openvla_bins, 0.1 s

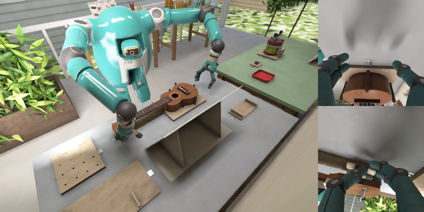R -158 137 738, -19 50 84, -54 66 -52, 8, tips 0 -15 145, 12 5 145, -12 15 147. L 294 -155 1018, -21 81 54, 58 55 -60, 89, tips 0 54 145, 12 -53 147, -12 -53 147. Base. Camera 646, -3 -73 -68

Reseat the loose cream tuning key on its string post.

128 128 128 128 128 128 0 128 128 128 128 128 128 128 128 128 128 128 128 128 128 128 181 128 128 128 128 128 128 128 128 128 128 128 128
